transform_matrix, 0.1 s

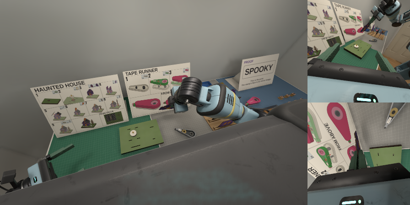R 418 -218 178, 45 -1 -89, -89 13 -44, 3. L 286 238 161, 45 -88 -14, -89 -46 -1, 109. Base. Camera 97 -22 623, 62 -18 -76, -28 -96 0
right matrix: -0.116 -0.887 0.447 0.418 -0.992 0.126 -0.008 -0.218 -0.049 -0.445 -0.894 0.178; gripper: 0.003
left matrix: 0.053 -0.890 0.453 0.286 -0.128 -0.456 -0.881 0.238 0.990 -0.011 -0.138 0.161; gripper: 0.109
base: 0.000 0.000 0.000

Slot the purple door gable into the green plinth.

right matrix: -0.086 -0.921 0.380 0.414 -0.994 0.107 0.034 -0.164 -0.072 -0.375 -0.924 0.180; gripper: 0.000
left matrix: 0.053 -0.890 0.453 0.286 -0.127 -0.456 -0.881 0.238 0.990 -0.011 -0.138 0.161
